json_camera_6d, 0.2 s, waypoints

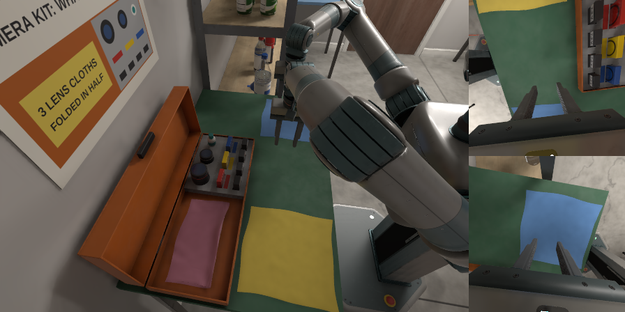R 212 -212 975, 2 65 76, 99 11 -12, 51. L 178 -50 840, 2 62 79, -99 -12 12, 50. Base. Camera 1503, -2 -65 -76
{"right": {"position": [0.212, -0.212, 0.975], "rotation": [0.162, -0.749, 0.642, 0.987, 0.112, -0.118], "gripper": 0.051}, "left": {"position": [0.178, -0.050, 0.840], "rotation": [-0.169, 0.777, -0.606, -0.985, -0.120, 0.121], "gripper": 0.050}, "base": [0.000, 0.000, 0.000]}

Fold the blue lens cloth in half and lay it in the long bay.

{"right": {"position": [0.235, -0.243, 1.019], "rotation": [0.162, -0.752, 0.638, 0.987, 0.110, -0.121], "gripper": 0.051}, "left": {"position": [0.201, -0.081, 0.884], "rotation": [-0.170, 0.787, -0.593, -0.985, -0.119, 0.124], "gripper": 0.050}, "base": [0.000, 0.000, 0.000]}
